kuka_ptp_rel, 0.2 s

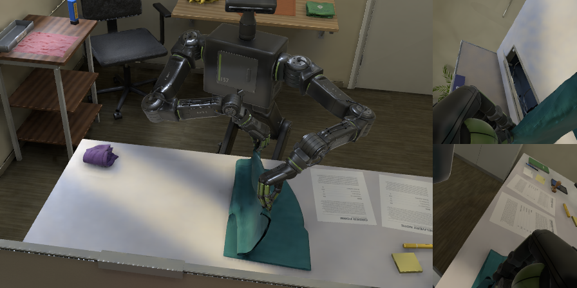R joints 65 4 -82 112 79 -68 2, 206 152 877, -17 -5 -98, -26 97 0, 0, tips 13 39 125, 21 48 125, 3 51 126, -13 47 122, -28 49 109. L joints 76 61 -67 84 97 -54 -55, 599 327 967, 42 11 -90, -42 90 -8, 0, tips 14 -46 123, 23 -56 127, 4 -46 124, -13 -47 122, -28 -49 109. Torso joints 372. Base. Camera 1703 622 2027, -74 -32 -60, -42 91 4

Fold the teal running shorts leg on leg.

R: PTP_REL {A1 0.66, A2 2.24, A3 1.69, A4 1.60, A5 2.70, A6 -1.17, A7 -0.48}
R: GRIP(0.3)
L: PTP_REL {A1 3.12, A2 -3.39, A3 -0.18, A4 0.12, A5 -3.07, A6 -2.65, A7 5.15}
